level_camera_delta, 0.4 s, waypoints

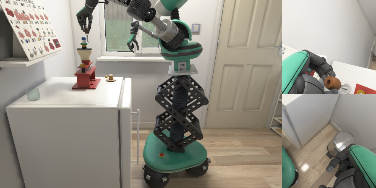R -45 209 1668, 47 88 -8, -85 43 -29, 17, tips 15 24 124, 15 70 125, 7 43 74, -10 41 66, -21 39 60. L -338 36 1239, -4 100 -6, 78 -1 -63, 18, tips 15 -29 124, 24 -64 125, 6 -61 125, -10 -43 56, -22 -42 51. Base. Camera 1219, 1 35 94, 100 -2 0

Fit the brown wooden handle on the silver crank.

R500500500500500500499t500500500i499500500m500500500r500500500l500500500 L498508500500500500485t500486496i498508497m500507498r500500500l500500500 B500500500
